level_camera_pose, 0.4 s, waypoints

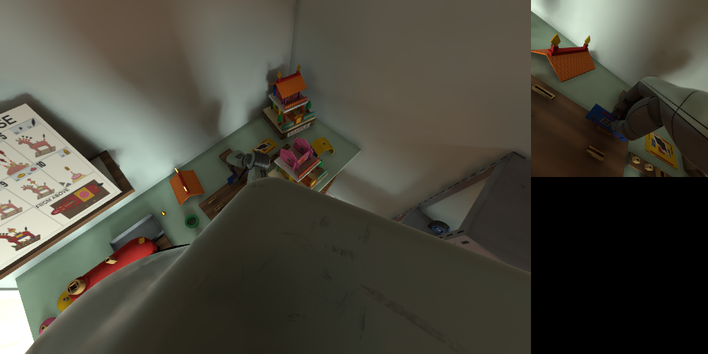R -136 834 492, -5 100 5, -68 -7 73, 0, tips 20 46 148, 31 65 150, 8 65 149, -14 49 76. Base. Head -66 61. Camera 909, 0 87 49, 100 0 0
R466709373495600505432493573000t500500500i500500500m500500500r500500500 B500500500 E500500

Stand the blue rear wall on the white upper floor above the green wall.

R472689375t502513496i499493497m500493497r500501495
